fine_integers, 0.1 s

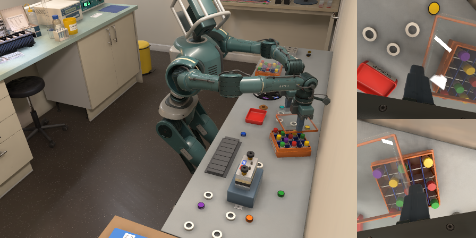R 561 -233 115, 2 -2 -100, 41 -91 3, 0. L 494 -90 112, -1 2 -100, 42 -91 -2, 0. Base. Camera 564 -1437 915, -35 76 -55, 92 39 -5
56069,-23348,11487,30440,6560,219,0,49410,-9012,11200,-30509,-6647,43,0,0,0,0

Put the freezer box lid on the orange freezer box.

55697,-22374,11617,30574,6716,131,0,49440,-9608,11408,-30705,-6583,-70,1,-74,-2329,-105
